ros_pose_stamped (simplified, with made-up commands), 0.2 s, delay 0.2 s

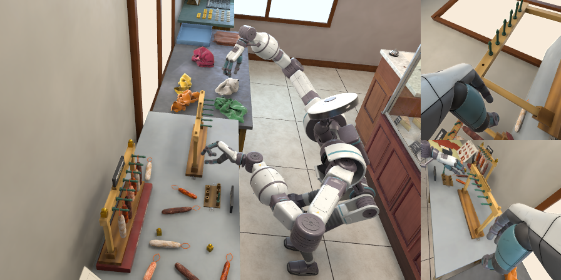R 657 -454 345, 0 0 -100, 70 72 0, 37, tips 22 29 153, 30 87 155, 6 86 154. L 766 159 171, 83 7 -55, -49 56 -67, 12, tips 21 -35 153, 23 -81 155, 9 -54 93. Base. Camera 758 1468 1332, 0 -78 -62, -100 -6 8
right_pose: {position: {x: 0.6569, y: -0.4540, z: 0.3449}, orientation: {x: -0.375, y: -0.927, z: 0.000, w: 0.001}}
right_gripper: {position: 0.0368}
right_thumb: {thumb_x: 0.0216, thumb_y: 0.0293, thumb_z: 0.1534}
right_index: {index_x: 0.0304, index_y: 0.0869, index_z: 0.1551}
right_middle: {middle_x: 0.0056, middle_y: 0.0862, middle_z: 0.1542}
left_pose: {position: {x: 0.7658, y: 0.1591, z: 0.1709}, orientation: {x: -0.428, y: 0.770, z: -0.196, w: 0.430}}
left_gripper: {position: 0.0122}
left_thumb: {thumb_x: 0.0214, thumb_y: -0.0350, thumb_z: 0.1530}
left_index: {index_x: 0.0230, index_y: -0.0812, index_z: 0.1547}
left_middle: {middle_x: 0.0088, middle_y: -0.0540, middle_z: 0.0932}
base: {forward: 0.0000, left: 0.0000, turn_left: 0.000}

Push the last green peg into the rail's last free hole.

right_pose: {position: {x: 0.6570, y: -0.4542, z: 0.3446}, orientation: {x: -0.375, y: -0.927, z: 0.000, w: 0.001}}
right_thumb: {thumb_x: 0.0218, thumb_y: 0.0294, thumb_z: 0.1534}
right_index: {index_x: 0.0303, index_y: 0.0869, index_z: 0.1551}
right_middle: {middle_x: 0.0057, middle_y: 0.0862, middle_z: 0.1542}
left_pose: {position: {x: 0.7603, y: 0.1877, z: 0.1602}, orientation: {x: -0.504, y: 0.790, z: -0.162, w: 0.309}}
left_gripper: {position: 0.0124}
left_thumb: {thumb_x: 0.0215, thumb_y: -0.0354, thumb_z: 0.1529}
left_index: {index_x: 0.0229, index_y: -0.0811, index_z: 0.1547}
left_middle: {middle_x: 0.0088, middle_y: -0.0543, middle_z: 0.0926}
base: {forward: 0.0001, left: 0.0000, turn_left: 0.000}
